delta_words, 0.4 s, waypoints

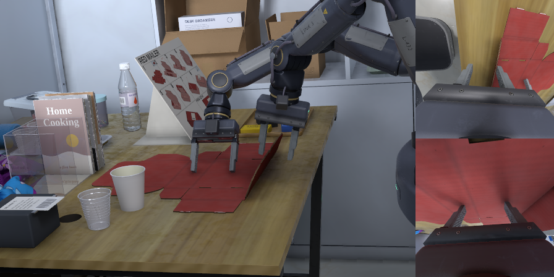R -39 528 1663, -16 81 -56, 96 0 -28, 90. L 110 449 1489, -20 97 12, -94 -22 25, 55. Base. Camera 1296, -3 26 96, 100 10 0

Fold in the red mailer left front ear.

R right 1 down 10 near 2 tipright 1 open 1 L right 14 down 10 near 33 tipnear 1 B500500500
